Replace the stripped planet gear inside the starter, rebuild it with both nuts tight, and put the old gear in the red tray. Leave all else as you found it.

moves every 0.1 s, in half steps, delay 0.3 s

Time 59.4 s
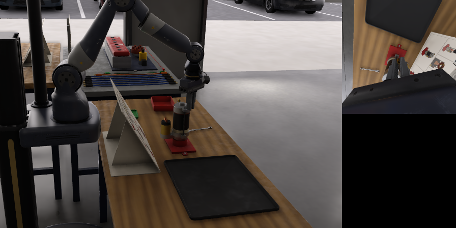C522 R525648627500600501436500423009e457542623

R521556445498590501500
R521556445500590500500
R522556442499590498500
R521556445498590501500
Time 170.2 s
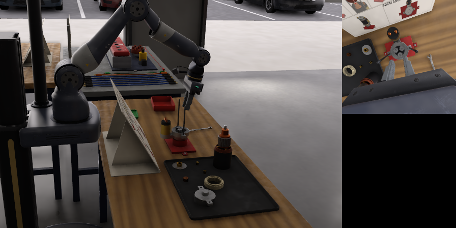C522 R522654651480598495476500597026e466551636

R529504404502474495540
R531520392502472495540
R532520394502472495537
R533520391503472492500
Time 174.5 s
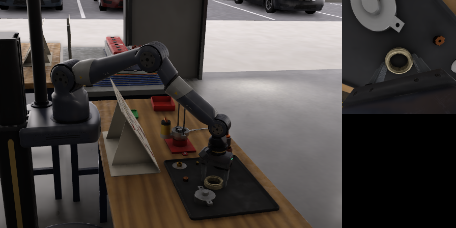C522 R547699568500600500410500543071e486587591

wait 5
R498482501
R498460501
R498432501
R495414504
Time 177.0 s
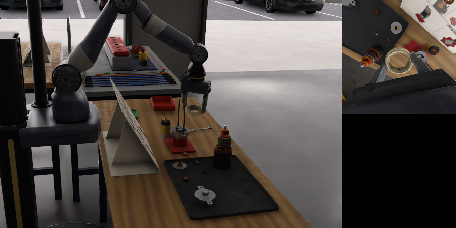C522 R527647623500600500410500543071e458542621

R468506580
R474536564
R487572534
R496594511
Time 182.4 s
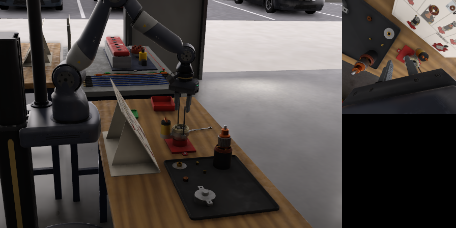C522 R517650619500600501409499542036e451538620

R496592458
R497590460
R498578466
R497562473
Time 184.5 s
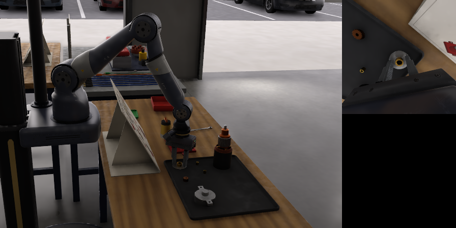C522 R516699601500600500409500542036e478565608

hold
hold
hold
hold
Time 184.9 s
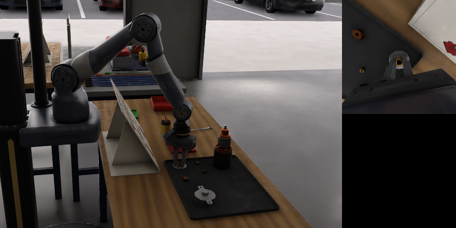C522 R516699601500600500409500542021e478564608

hold
R499484498
R498462501
R500434509
R499414518
R500404529
R501404541
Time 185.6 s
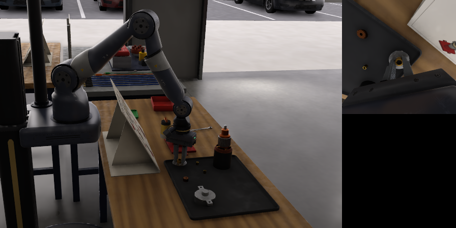C522 R516695601500600500409500542021e477562608

R501406552
R500408559
R500412559
R501412561
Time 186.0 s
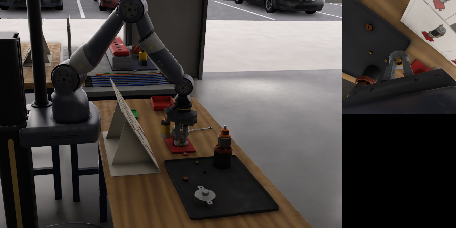C522 R516673609500600500409500542021e466549613

R501416565
R501422570
R501438581
R501460591
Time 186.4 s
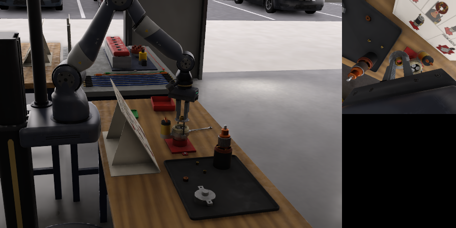C522 R517653622500600500409500542021e454540621

R503486595
R502514582
R500554548
R500588515
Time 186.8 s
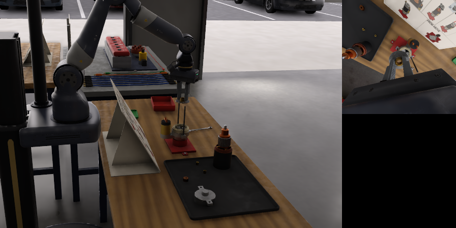C522 R517642641500600500409501542021e448536628

R500602500
R498602496
R497590497
R497572499
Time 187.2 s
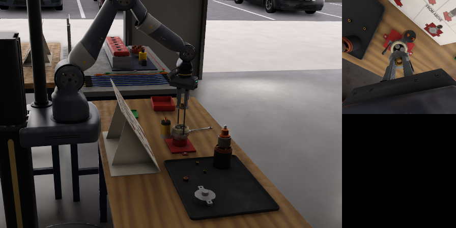C522 R518656650500600500409500542021e454541634

R497538499
hold
hold
R499498498
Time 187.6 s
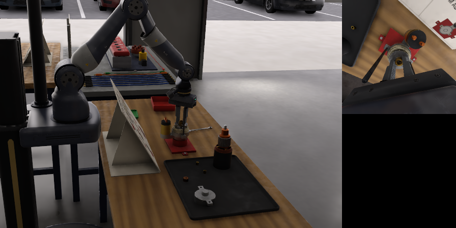C522 R518674650500600500409500542021e465550636

hold
R499502498
R499504498
R499506498
R499508498
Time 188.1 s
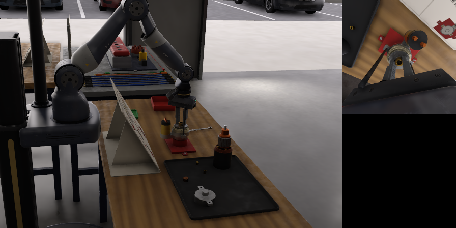C522 R518675650500600500409500542021e466551636

R497508499
R498506501
hold
hold
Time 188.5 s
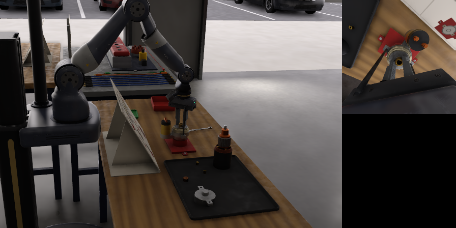C522 R518676650500600500409500542021e467551637

R499498498
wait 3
R497500499500500500515
hold
hold
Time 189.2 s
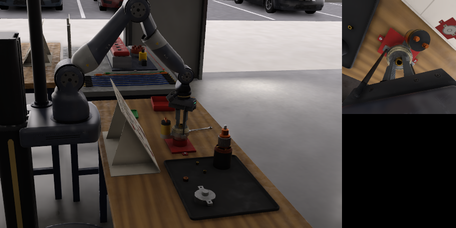C522 R518677650500600500409500542021e467552637

R500498500
hold
hold
R497470499
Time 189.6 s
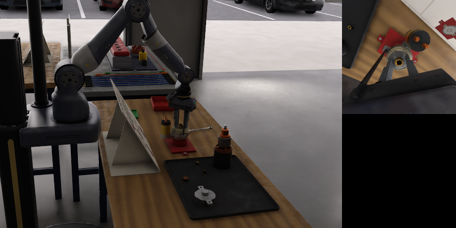C522 R518677650500600500409500542036e467552637

R497440499
R497414499
R499400498
R499394498
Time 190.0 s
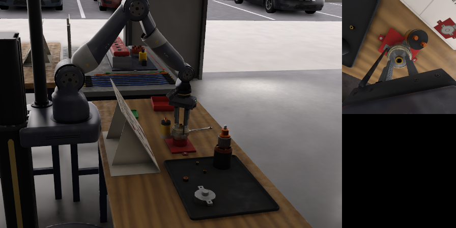C522 R518673650500600500409500542036e466551637

R502398495500500500530
R519416478
R539444459
R558480439
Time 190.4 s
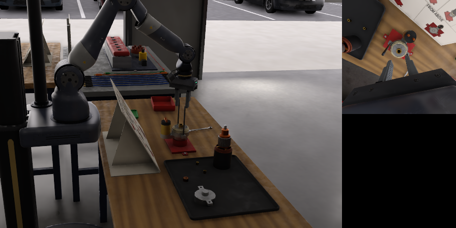C522 R518651650500600500409500542036e455541634

R569508428
R571522424
R570522425
R571520423
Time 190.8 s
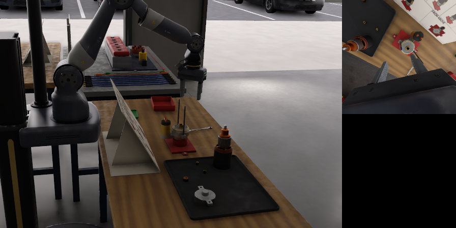C522 R527642640500600500409500542066e453540629

R571520424
R571522424
R569520428
R559516436
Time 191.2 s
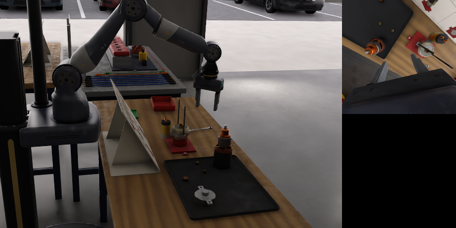C522 R543647623500600500409500542066e466549623

R549514448
R526508471
R507500490
hold
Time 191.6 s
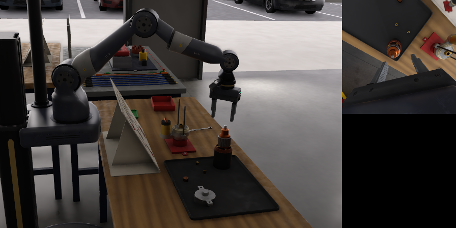C522 R557651608500600500409500542066e477562615

hold
hold
hold
R497528499
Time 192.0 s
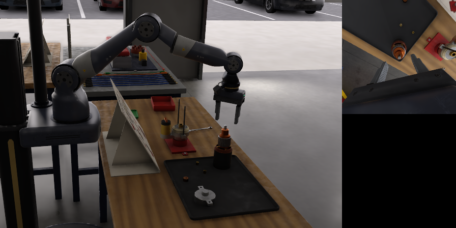C522 R560652606500600500409500543066e480565614

R497560497
R497584497
R497586499
R496568500
R496540502
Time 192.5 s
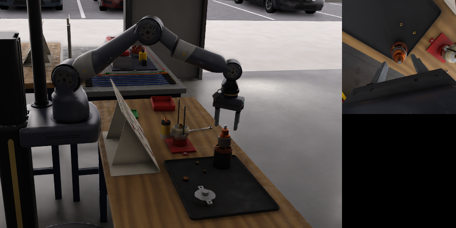C522 R560660606500600500409500542066e481568613

R498516501
hold
hold
R497498499500500500460
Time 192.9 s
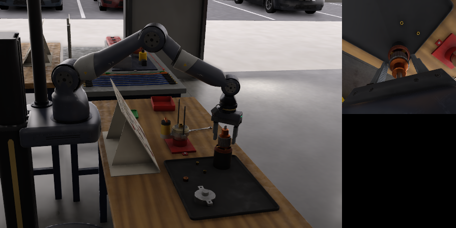C522 R559673606500600500409500542066e485574613

R497500499500500500460
R497500499500500500460
R498498501500500500460
R498498501500500500460
R498498501500500500490
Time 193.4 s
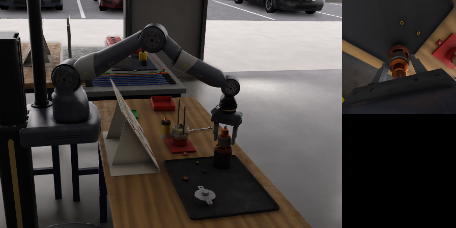C522 R559674606500600500409500542057e485575613

R498498501500500500490
R498498501500500500490
hold
hold
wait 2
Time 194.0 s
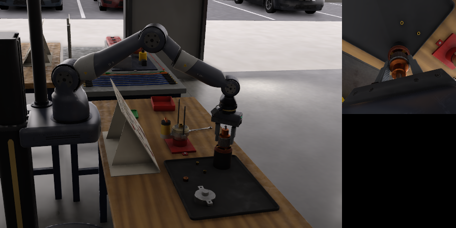C522 R559674606500600500409500543050e485575613

R497482499
R498462501
R498428501
R494404505
R476402524
R456414544
R445428558
